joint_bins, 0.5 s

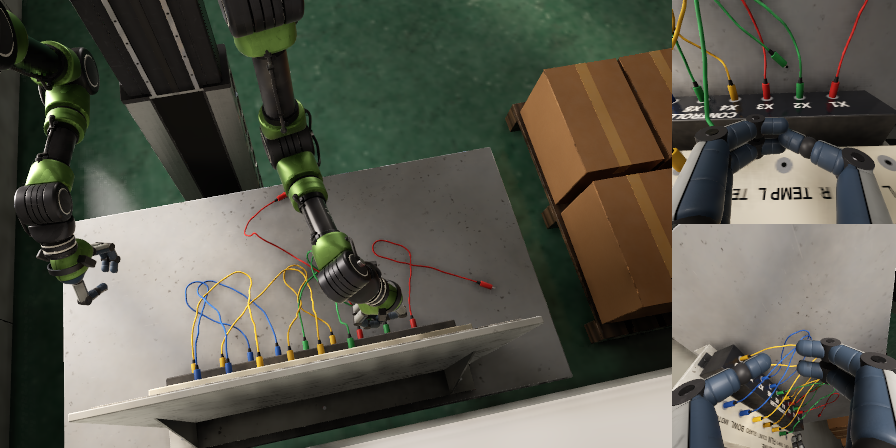R joints 3 -35 141 0 -63 -158, 321 -200 1063, 9 24 -97, -94 34 -1, 24, tips 0 -21 129, 12 20 131, -12 20 130. L joints 10 1 104 -36 -83 -105, 510 354 1010, 19 0 -98, 12 99 2, 0, tips 0 4 128, 12 -5 130, -12 -4 130. Torso joints 807. Base. Camera 724 216 2153, -37 7 -93, 19 98 0

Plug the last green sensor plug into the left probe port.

128 128 128 128 128 128 49 128 128 128 128 128 128 128 128 128 126 122 123 122 127 151 39 128 141 129 128 117 129 128 116 129 128 128 128 128
